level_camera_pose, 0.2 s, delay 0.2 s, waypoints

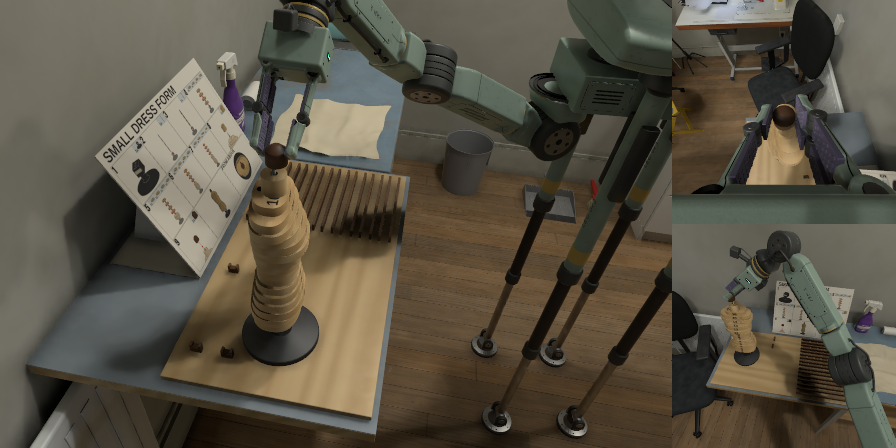R -60 349 563, -17 67 -72, -97 1 24, 29. Base. Camera 756, 3 65 76, 100 -4 0
R485587391483567428403501524029 B500500500

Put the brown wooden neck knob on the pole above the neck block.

R484588391482567428403501524000
